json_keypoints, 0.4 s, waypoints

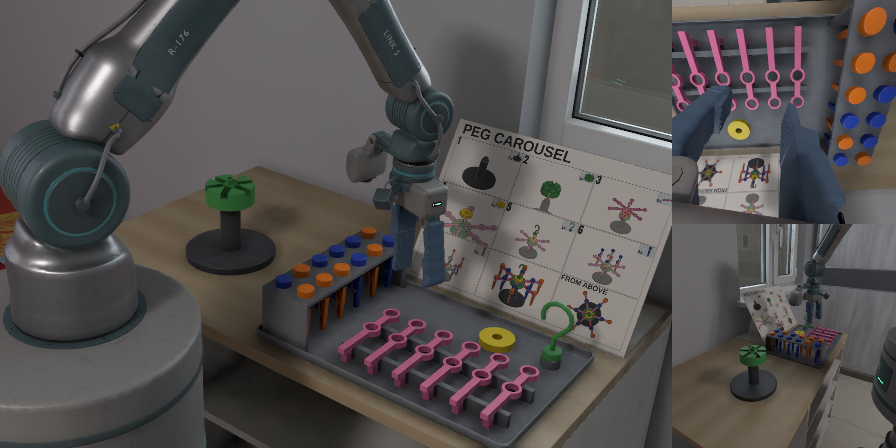R 466 -274 150, -1 2 -100, 52 85 1, 62. Base. Camera -744 -704 835, 82 37 -44, 43 -90 3
{"arm": {"points": [467.0, -276.3, 270.3, 445.0, -309.0, 149.8, 487.5, -239.3, 150.8]}, "base": [0.0, 0.0, 0.000]}

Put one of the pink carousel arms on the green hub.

{"arm": {"points": [406.4, -411.4, 228.8, 393.4, -449.7, 108.6, 417.6, -371.6, 108.9]}}
